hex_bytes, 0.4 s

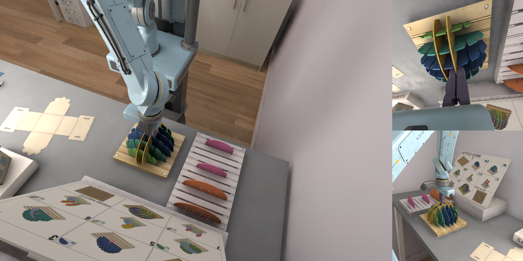R -78 550 356, -1 100 0, 94 1 -34, 1. Camera 1447, 9 82 56, 99 -11 0

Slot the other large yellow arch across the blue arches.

7FB7FF849800800800FFF
